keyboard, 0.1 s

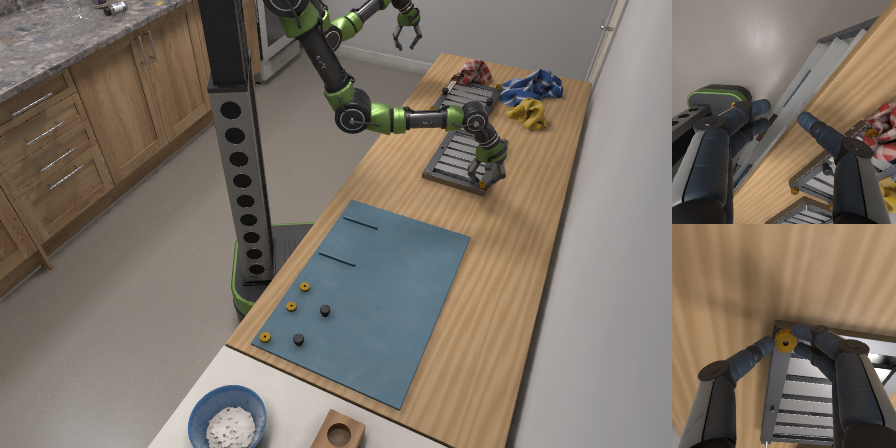R 459 997 1225, 0 100 0, -97 0 23, 19, tips 0 -18 144, 12 17 145, -12 18 146. L 287 906 2002, 0 100 -1, 100 0 4, 30, tips 0 24 145, 12 -23 146, -12 -23 147. Base. Camera 1904, 0 69 72, 100 0 0

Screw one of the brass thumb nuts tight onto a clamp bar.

R> z7 index 0 1 0
